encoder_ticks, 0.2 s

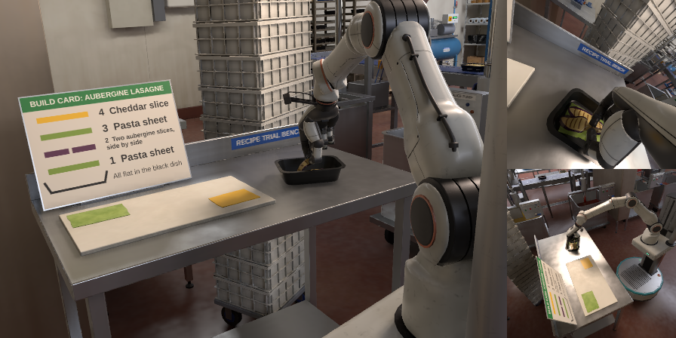R joints 32 40 73 -10 43 -13, 710 -381 948, -10 6 -99, 85 -51 -12, 0, tips 24 56 154, 26 77 156, 9 64 89, -15 61 79, -31 59 72. Torso joints 511. Camera -247 625 1387, 74 -60 -31, -64 -76 -5
2413,2501,2881,1930,2534,1905,0,24,56,154,26,77,156,9,64,89,-15,61,79,-31,59,72,511

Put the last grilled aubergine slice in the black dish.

2428,2530,2837,1919,2594,1870,0,25,61,152,27,73,154,9,64,89,-15,62,79,-30,59,72,511
